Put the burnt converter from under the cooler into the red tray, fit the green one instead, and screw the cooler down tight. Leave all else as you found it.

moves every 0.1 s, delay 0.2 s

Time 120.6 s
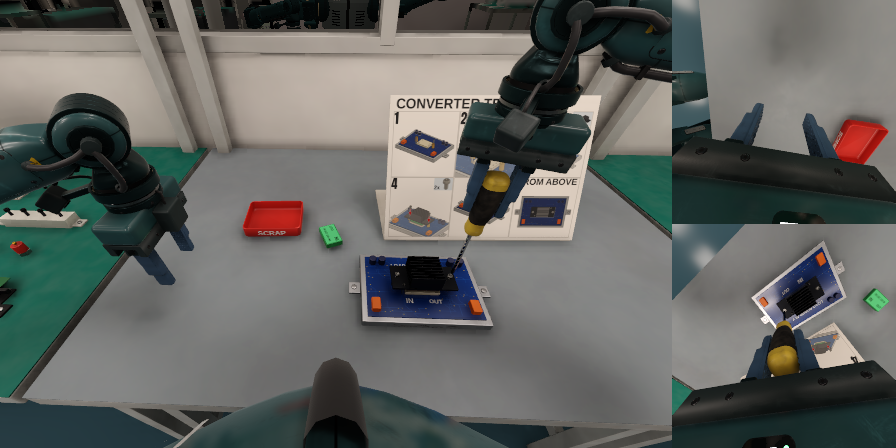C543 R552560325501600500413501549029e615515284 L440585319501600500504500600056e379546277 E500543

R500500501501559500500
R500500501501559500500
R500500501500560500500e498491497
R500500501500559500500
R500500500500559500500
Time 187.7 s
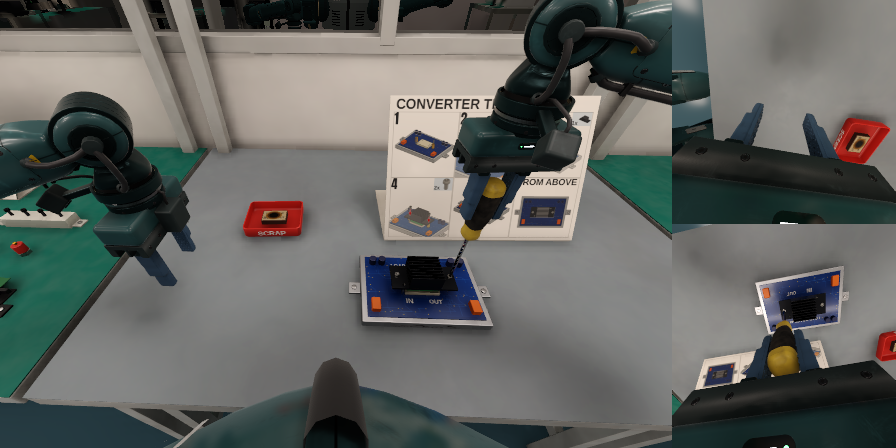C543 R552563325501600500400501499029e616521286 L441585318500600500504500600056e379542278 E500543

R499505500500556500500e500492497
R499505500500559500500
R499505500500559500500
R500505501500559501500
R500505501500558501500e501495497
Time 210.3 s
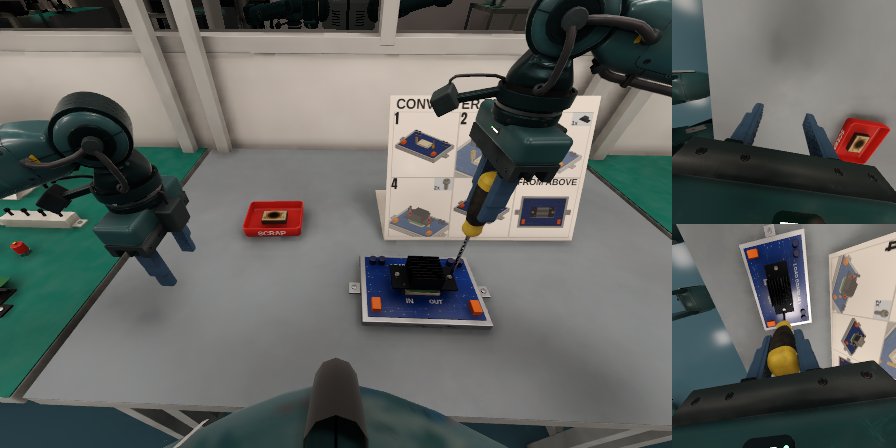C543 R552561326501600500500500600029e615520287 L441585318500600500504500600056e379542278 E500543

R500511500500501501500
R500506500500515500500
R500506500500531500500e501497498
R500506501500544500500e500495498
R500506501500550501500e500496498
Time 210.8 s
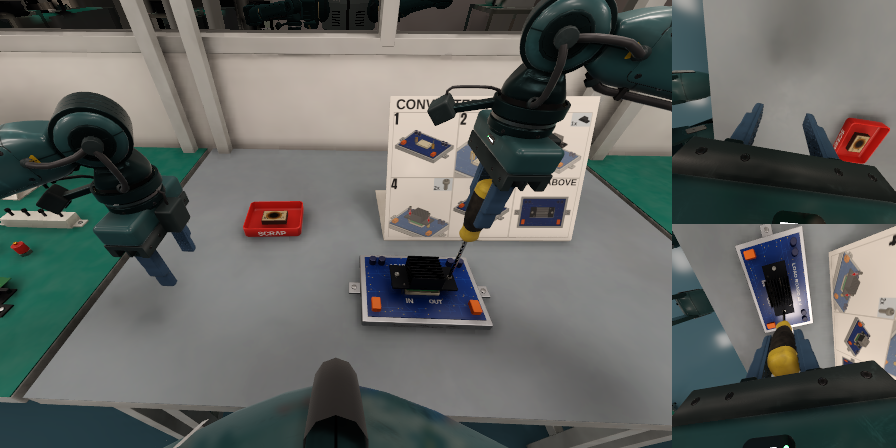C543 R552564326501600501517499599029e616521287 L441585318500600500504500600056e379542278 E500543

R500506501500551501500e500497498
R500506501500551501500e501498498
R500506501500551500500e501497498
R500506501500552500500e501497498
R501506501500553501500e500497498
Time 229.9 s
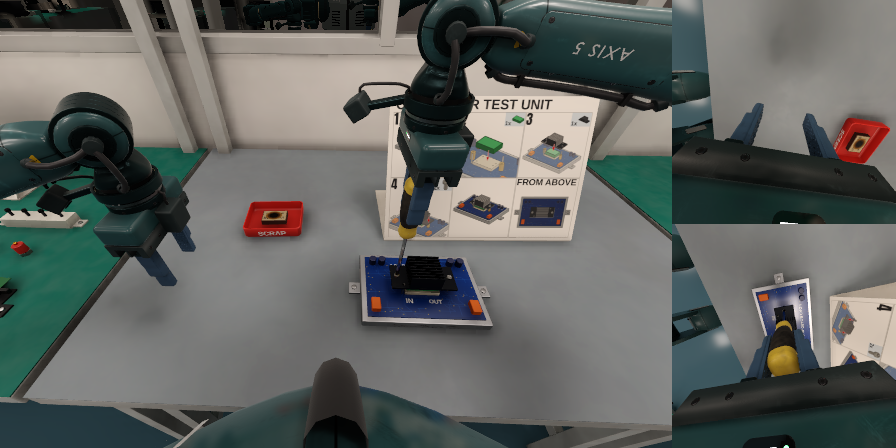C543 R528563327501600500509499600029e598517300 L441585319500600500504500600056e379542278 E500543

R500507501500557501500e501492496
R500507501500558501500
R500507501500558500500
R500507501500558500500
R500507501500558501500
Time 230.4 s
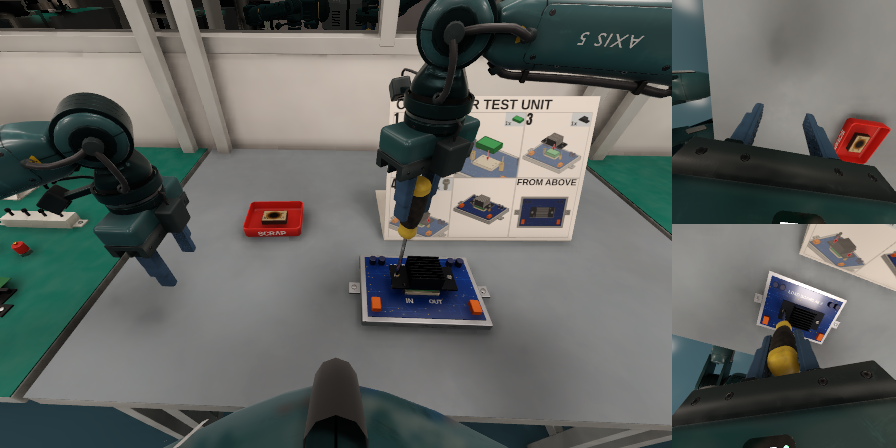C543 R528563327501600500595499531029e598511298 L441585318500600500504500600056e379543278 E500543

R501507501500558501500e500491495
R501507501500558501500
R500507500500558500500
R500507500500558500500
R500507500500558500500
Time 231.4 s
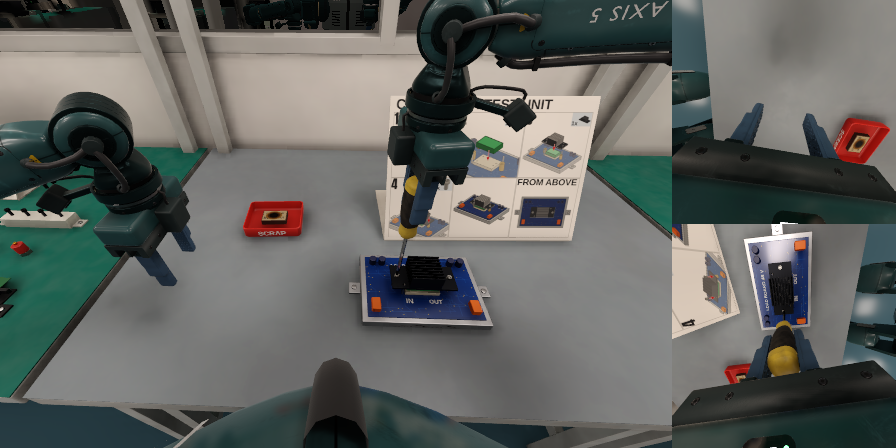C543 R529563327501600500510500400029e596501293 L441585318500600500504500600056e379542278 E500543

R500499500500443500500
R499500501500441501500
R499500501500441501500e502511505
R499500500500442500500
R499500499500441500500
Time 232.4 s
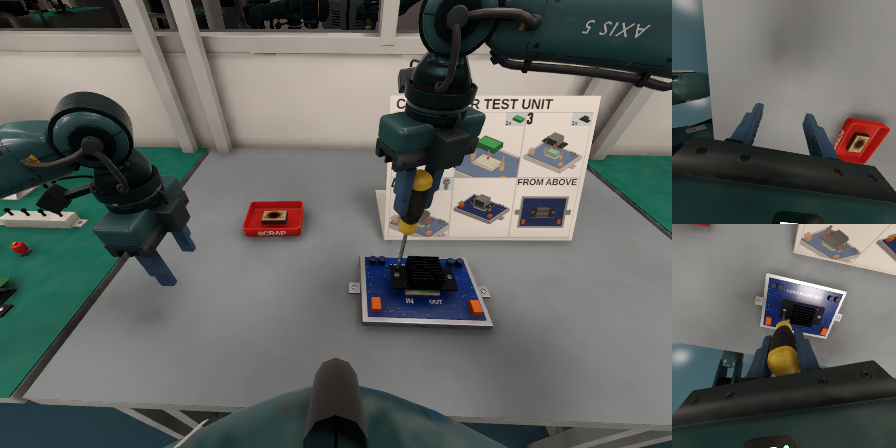C543 R528561327500600500581500558029e598512298 L441585318500600500504500600056e379542278 E500543

R499500499500440500500e500508503
R500500499500440500500
R500500499500441500500
R500500499500441500500
R500500499499441500500e500508503
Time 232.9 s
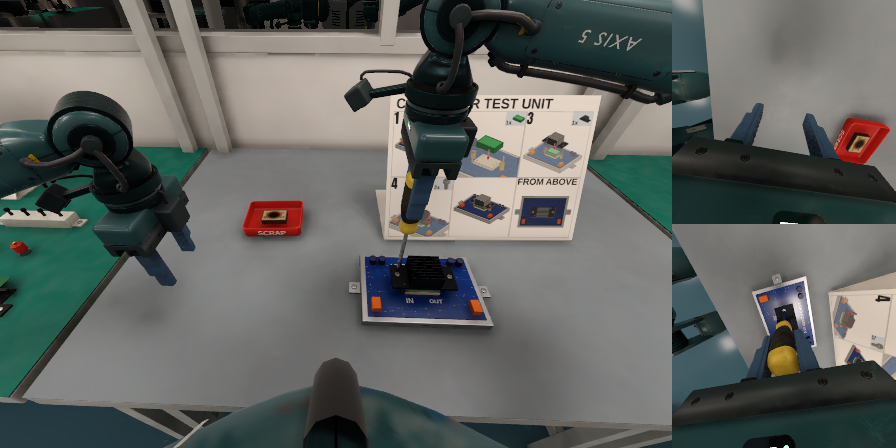C543 R528561326500600500496500600029e598516299 L441585318500600500504500600056e379542278 E500543

R500500499499441500500
R501500500500440500500
R501500500500440500500
R501500500500441500500e500505501
R500500500500445500500e500500500
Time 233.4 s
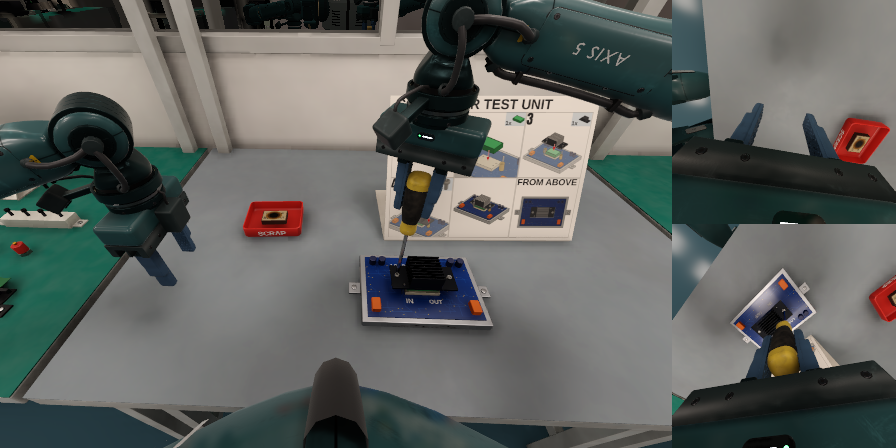C543 R528561326500600500409500541029e598522301 L441585318500600500504500600056e379542278 E500543

R500499500500466500500
R500499500500487500500
hold
hold
R500500499500500500500
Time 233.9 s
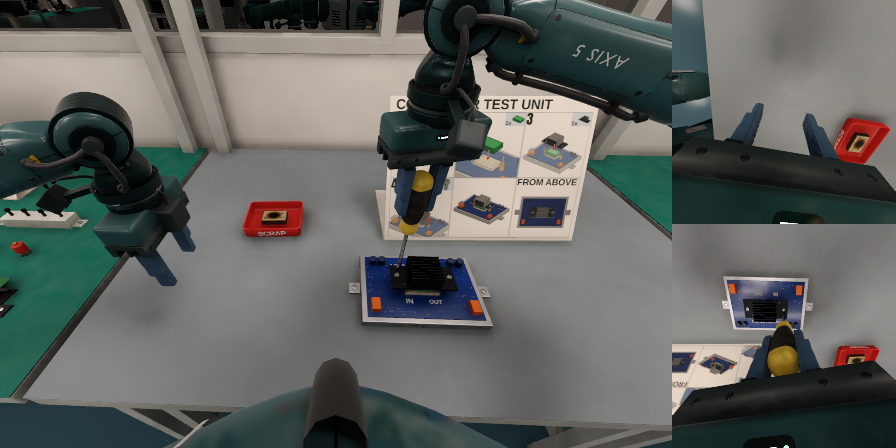C543 R528561326500600500402500478029e598523301 L441585318500600500504500600056e379542278 E500543

hold
R500500500
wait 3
R500505500500495500500
R500510501500493500500
R500510501500502500500
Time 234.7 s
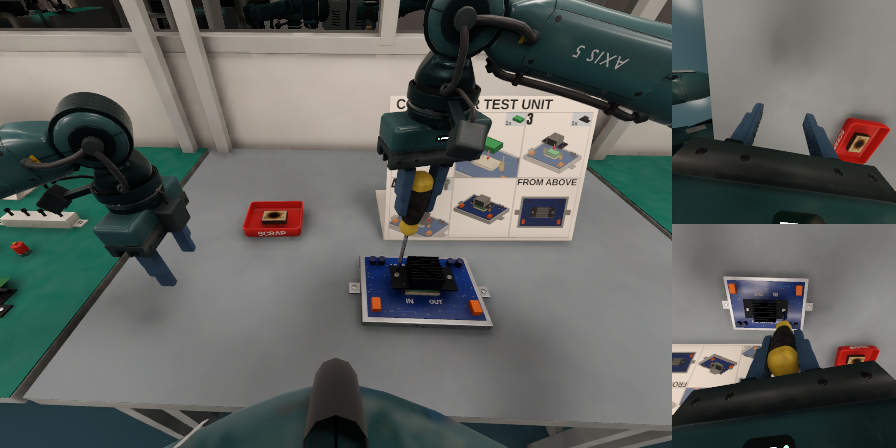C543 R528561326500600500403500478029e598523301 L441585318500600500504500600056e379542278 E500543

R499507500500515500500
R499506500500534500500e501495498
R499506500500550500500e500493498
R499507501500557500500e501495498
R499507501500559501500e501495498
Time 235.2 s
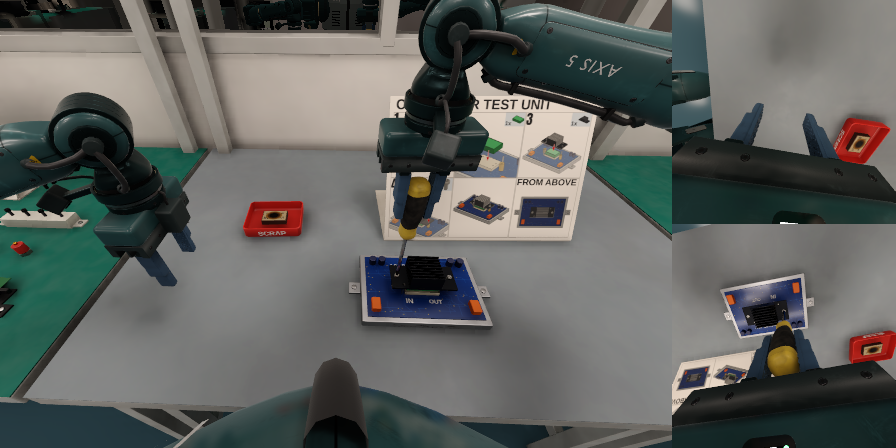C543 R528563326501600500400501507029e598523302 L441585318500600500504500600056e379542278 E500543

R500507501500559501500e503495497
R500507501500558501500e502494497
R499507501500559500500
R499507501500559500500
R499507501500559501500
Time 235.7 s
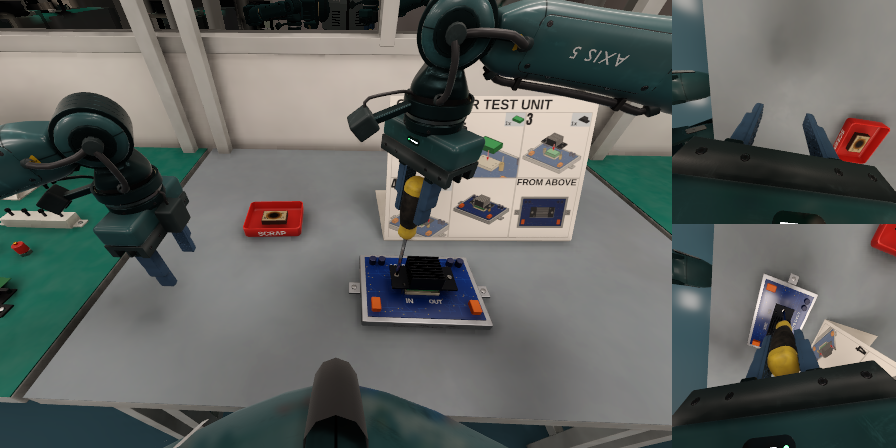C543 R528563327501600500468500595029e598518300 L441585319500600500504500600056e379543278 E500543

R500507501500559501500
R500507501500559501500e501494497
R500507501500559501500e501491496
R500507501500559501500
R500507501500559501500
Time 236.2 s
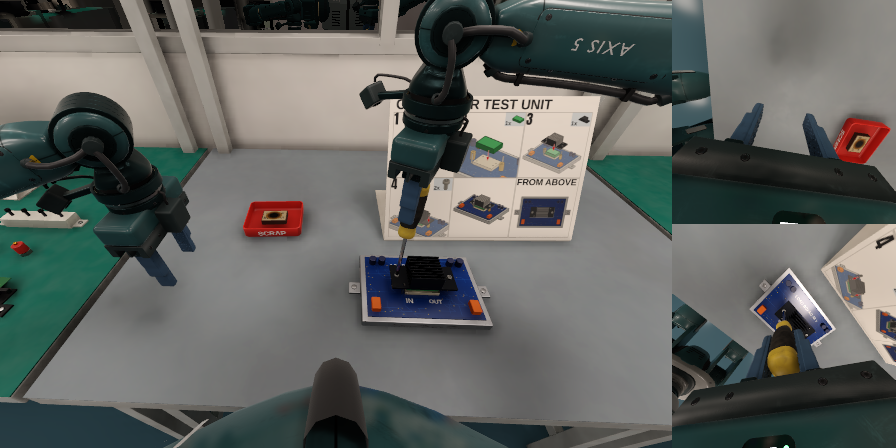C543 R528563327501600500561499579029e598515299 L441585318500600500504500600056e379543278 E500543

R500507501500558500500
R500507501500559500500e499491496
R500507501501559500500e499490495
R500507501501559500500e500491495
R501507501501559500500e500492496
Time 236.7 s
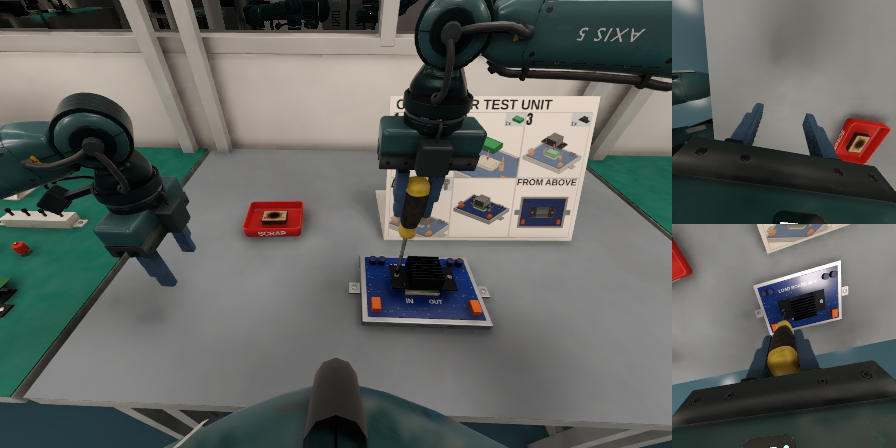C543 R528563327501600500596499473029e597508297 L441585318500600500504500600056e379542278 E500543

R501507501501559501500e500491495
R501507501501559500500e499490495
R500505501500555500500e497489495
R500499501500535500500
R500492501501509500500
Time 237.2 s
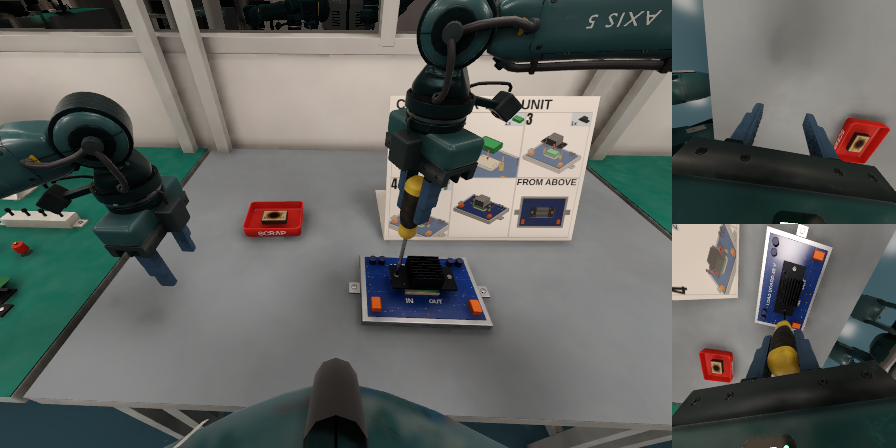C543 R529563327501600500533499405029e596503294 L441585319500600500504500600056e379543278 E500543

R500491501501478500500
R499495501500454501500
R499500501500444501500
R500500500500441500500
R499500499500441500500
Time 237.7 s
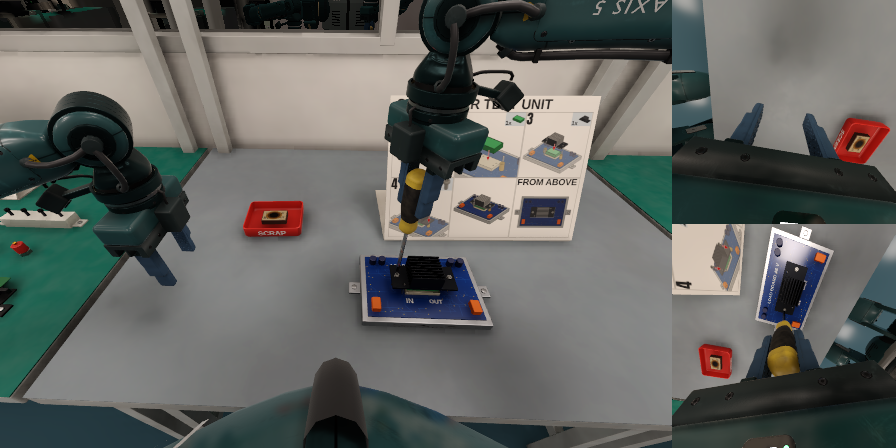C543 R528561327500600500555500417029e596503294 L441585318500600500504500600056e379542278 E500543

R499500500500441500500e501510505
R499500500500441500500
R499500500500441500500
R499500499500441501500
R500500500500441501500e501509503
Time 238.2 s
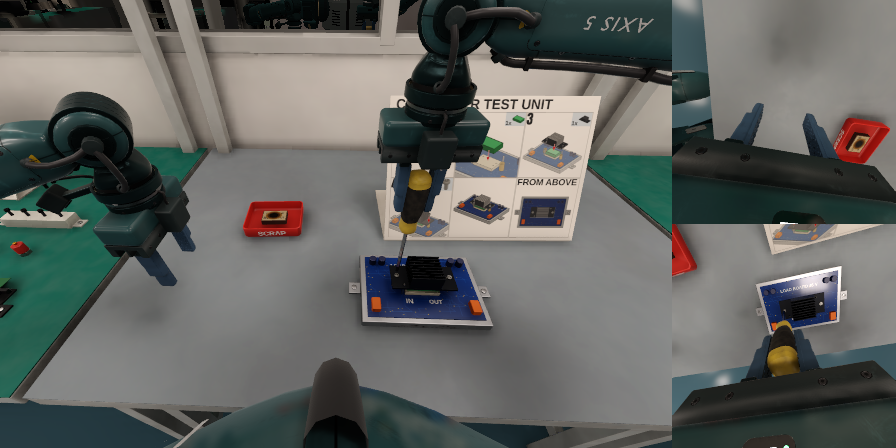C543 R528561327501600500597499523029e597511298 L441585318500600500504500600056e379542278 E500543

R500500499500441500500
R499500499500441500500
R499500499499440500500
R500500499499441500500e500508503
R500500499500441500500
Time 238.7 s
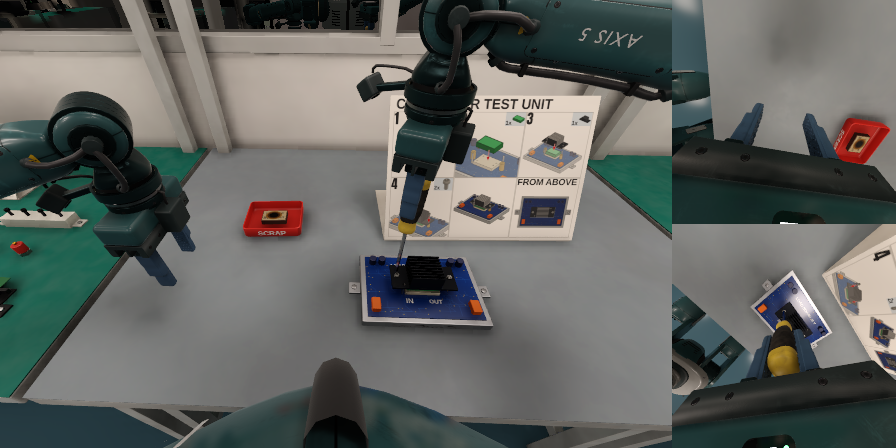C543 R528561327500600500535500594029e598515299 L441585318500600500504500600056e379542278 E500543

R501500499500440500500
R501500499500441500500
R501500499500440500500e500507502
R500500500500440500500
R500500500499440500500
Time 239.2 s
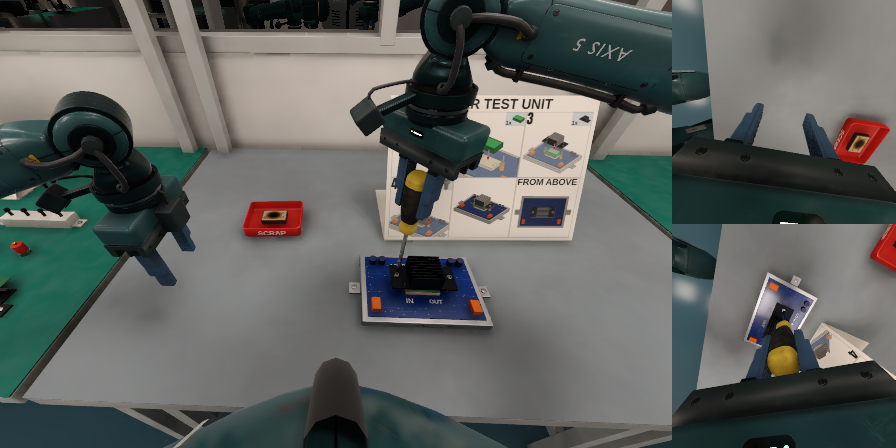C543 R528561326500600500425500566029e598521301 L441585318500600500504500600056e379542278 E500543

R501500500499441500500
R501500500500445500500e501501500
R501500500500465500500
R500499500500487500500
R500500500
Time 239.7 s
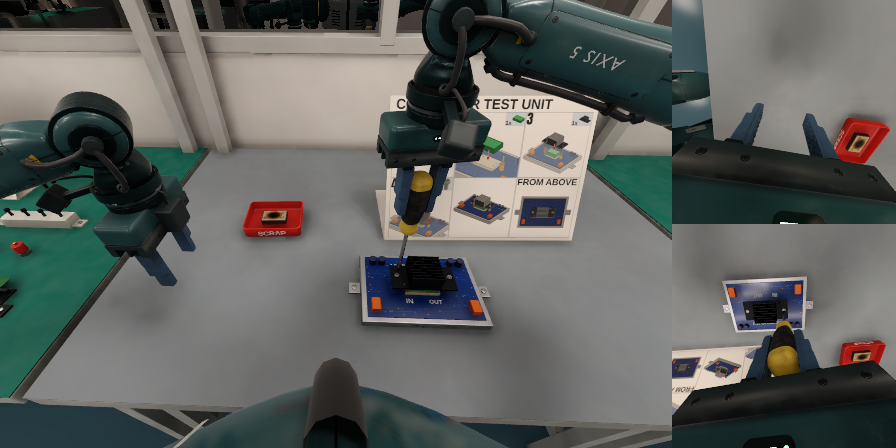C543 R528561326500600500403500476029e598523302 L441585318500600500504500600056e379542278 E500543

hold
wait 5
R500505500500499500500
R500510499500500500500
R500510499500507500500
R500506500500517500500
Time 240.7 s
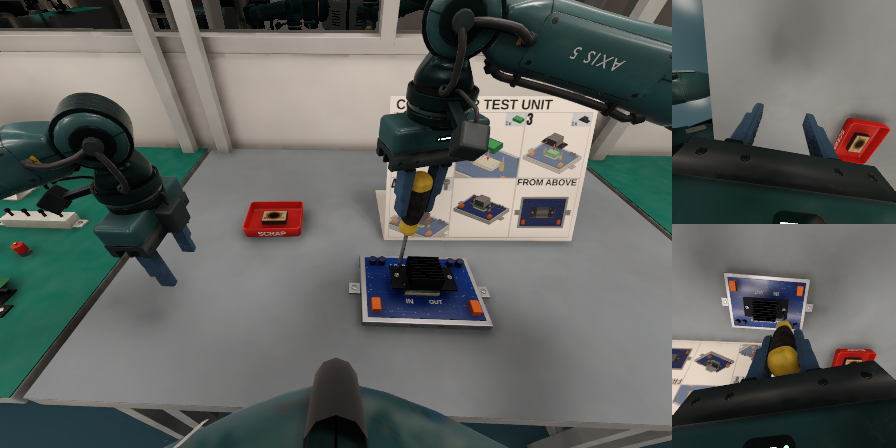C543 R528562326500600500404500473029e598524302 L441585318500600500504500600056e379543278 E500543

R500506500500534500500e501496498
R500506500500550500500e502493497
R500506500500558500500e501495498
R499506501500559500500e501494498
R499506501500558500500e500494498
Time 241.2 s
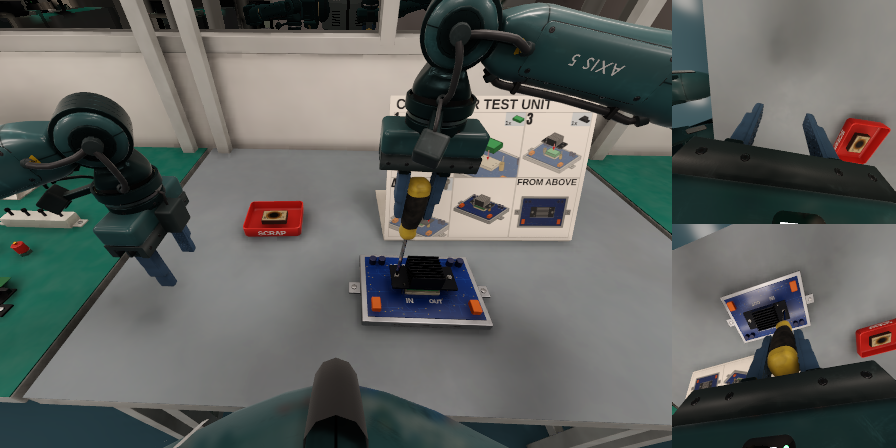C543 R528563326500600501402500520029e599522301 L441585318500600500504500600056e379542278 E500543

R499506501500559500500e500494498
R500506501500559500500e501495498
R500506501500559501500e500494498
R500506501500558501500e501494497
R500506501500559500500e501493497
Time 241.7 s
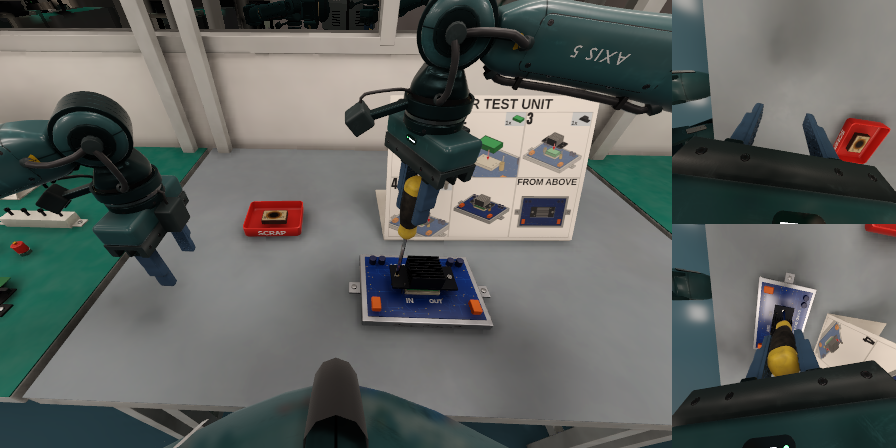C543 R528563327501600500482500598029e598517300 L441585318500600500504500600056e379542278 E500543

R499506501500558500500e500493498
R499506501500559500500e500494498
R500506501500559500500e500493497
R500506501500560501500e501492496
R500506501500559501500e501492496
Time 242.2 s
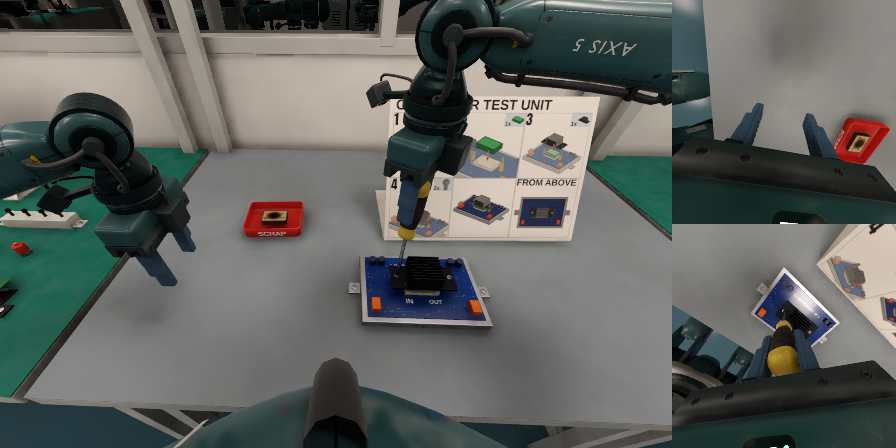C543 R528564327501600500570499571029e598514299 L441585319500600500504500600056e379543278 E500543

R500506500500559500500e500492496
R500506500500558500500e499492496
R500506501500559500500e499492496
R500506501500559500500e499491496
R500506501501559500500e499491496
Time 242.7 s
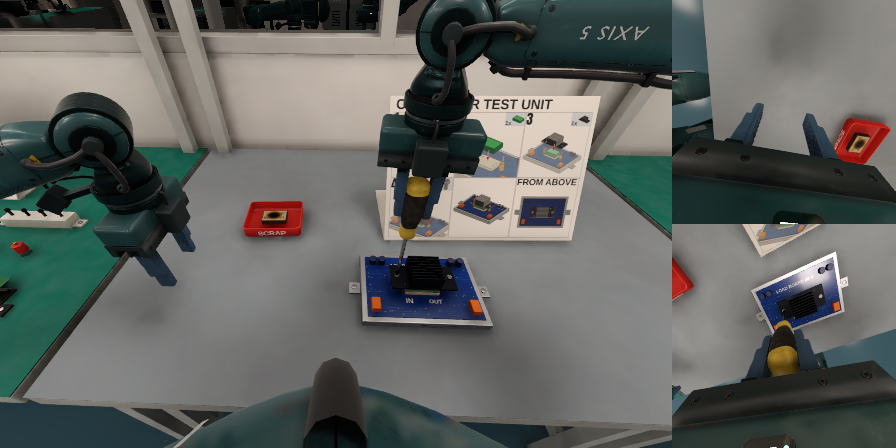C543 R528563327501600500592499461029e597507296 L441585318500600500504500600056e379542278 E500543

R500506500501559500500e498490495
R500505500501555500500e498489495
R500499501500535500500e498490495
R500492501500509501500
R500491501500478501500
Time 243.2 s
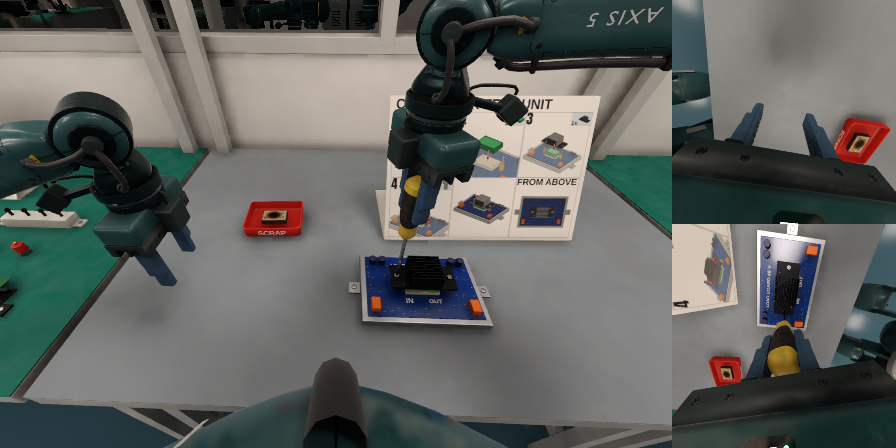C543 R529563327501600500515500401029e596501293 L441585318500600500504500600056e379543278 E500543

R500494500501454500500
R499500500500444500500
R499500500500441500500
R499500500500441500500
R499500500500441501500
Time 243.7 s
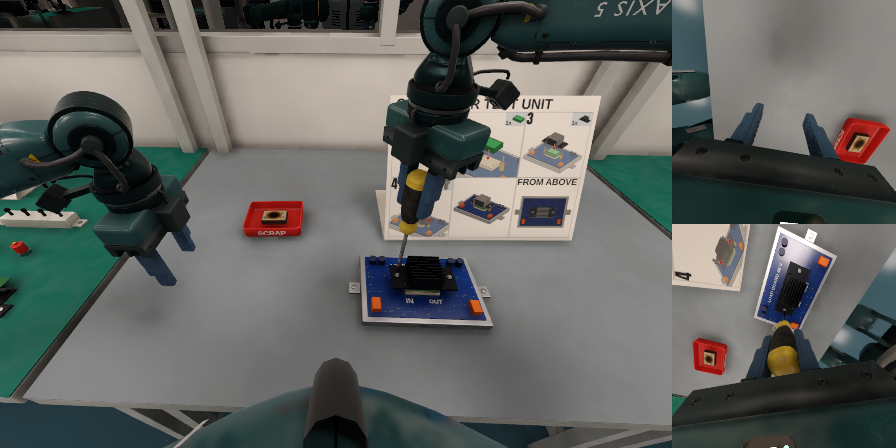C543 R528561327501600500570499429029e597505295 L441585318500600500504500600056e379542278 E500543

R499500500500441501500e501509504
R500500500500440500500
R500500499500440500500
R500500500500441500500
R500500500500441500500
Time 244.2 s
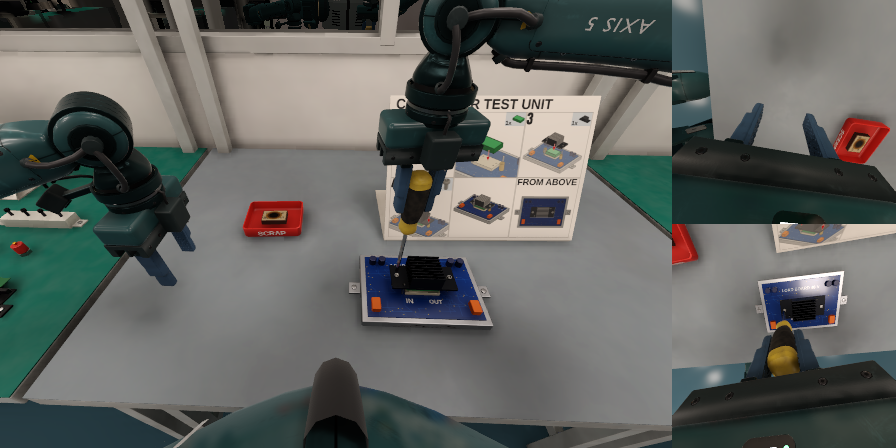C543 R528561327500600500598500520029e598510297 L441585318500600500504500600056e379542278 E500543

R499500499500441500500e500508503
R499500499500441500500
R500500499499441500500
R500500499499440500500
R500500500500441500500e499507503
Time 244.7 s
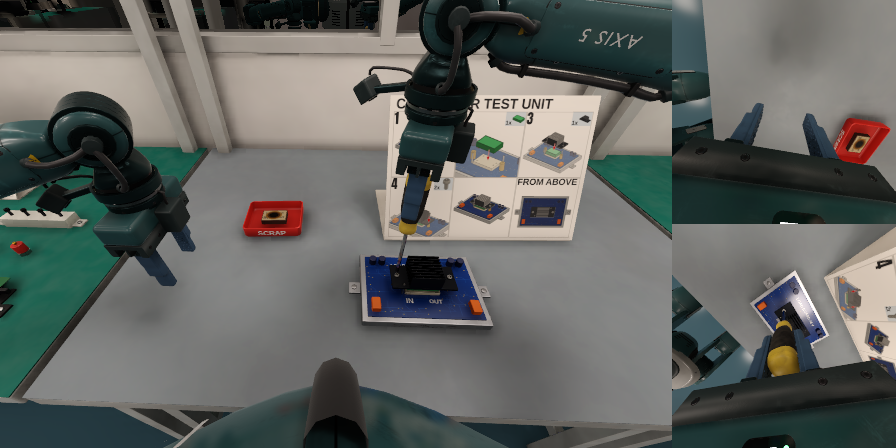C543 R528561326501600500527499596029e598516299 L441585318500600500504500600056e379542278 E500543

R500500499500441500500
R501500499500441500500
R501500500499440500500
R500500500499440500500e500506502
R500500500500440500500
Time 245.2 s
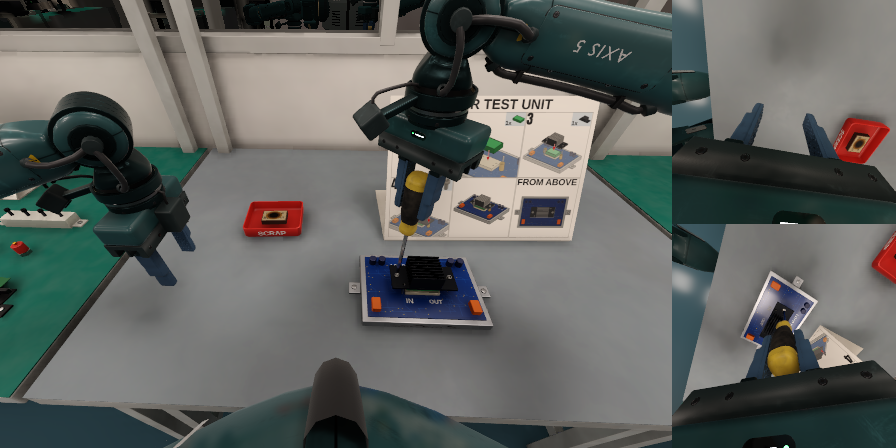C543 R528561326501600500426500568029e598521301 L441585318500600500504500600056e379542278 E500543

R500499500500445500500e501502500
R501500500500466500500
R500500500500487500500
hold
hold
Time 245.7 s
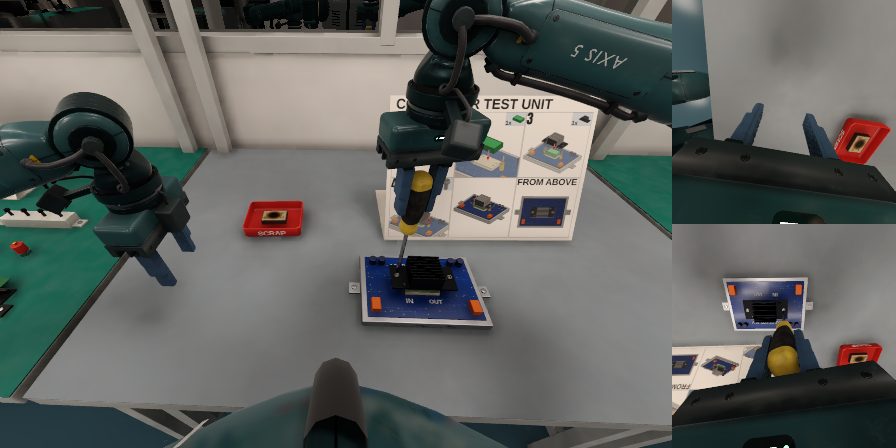C543 R528561326500600500402500479029e598523302 L441585318500600500504500600056e379542278 E500543

hold
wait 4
R500505500500502500500
R501510499500505500500
R501510499500511500500
R500506500500519500500
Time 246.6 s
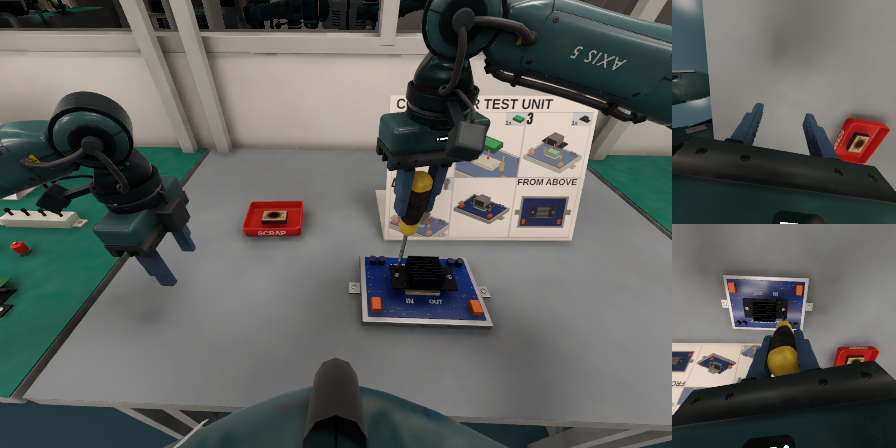C543 R528562326500600500402500478029e598524302 L441585318500600500504500600056e379542278 E500543

R499506500499534500500e500495499
R499506500499549500500e501493498
R500506500500556500500e501495498
R500506500500557500500e501496498
R500506501499557500500e501495498
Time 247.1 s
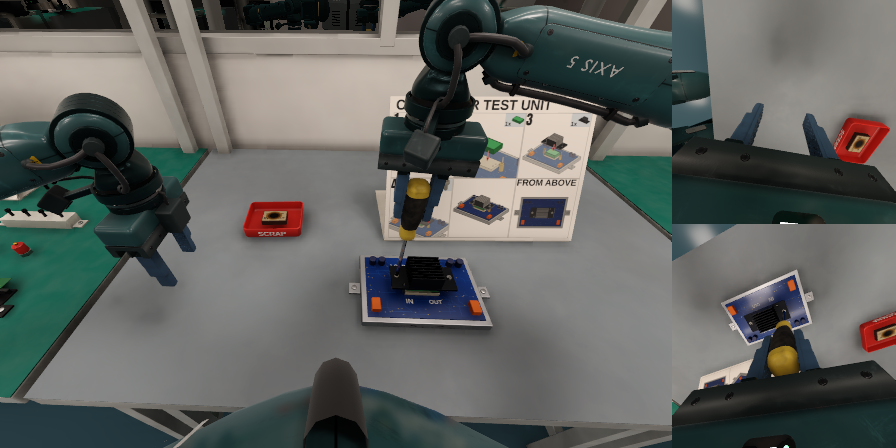C543 R528564326501600501404500528029e599522301 L441585319500600500504500600056e379543278 E500543

R500506501499558501500e500494498
R499506500500559500500e500494498
R499507500500559500500e500494498
R499507501500558500500e500494498
R500507501500558501500e501494497
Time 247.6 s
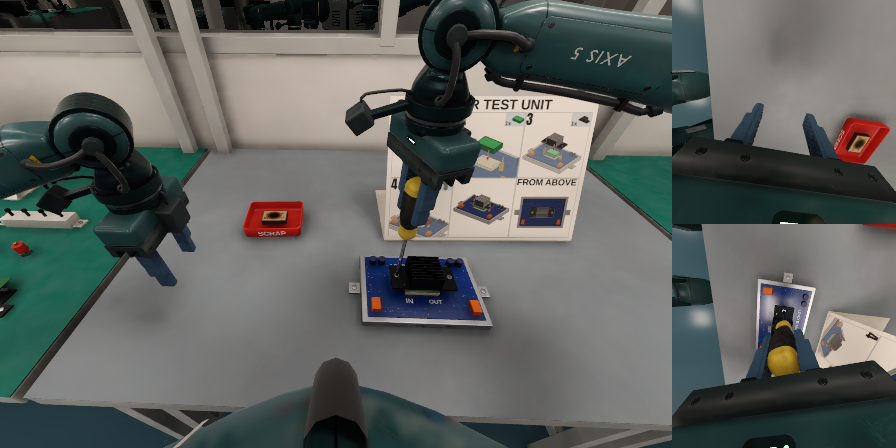C543 R528564326501600500477500597029e598518300 L441585318500600500504500600056e379543278 E500543

R500507501500558501500e501494497
R500507501500558501500e501494497
R500507501500557501500e500494497
R500507501500558500500e500493497
R500506501500558500500e499493497
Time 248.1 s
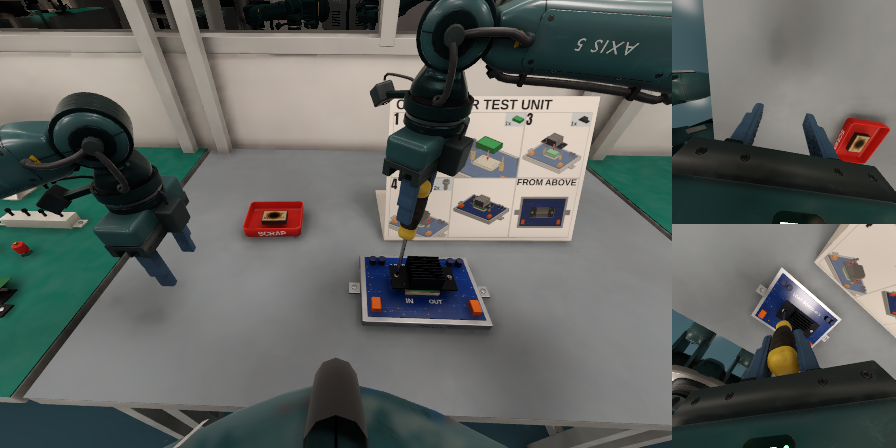C543 R528564327501600500574499567029e598513298 L441585318500600500504500600056e379543278 E500543

R500506501500558500500e499492497
R500506501500558501500e500492496
R500506501500558501500e500492496
R500507501500558500500e499491496
R500507500500558500500
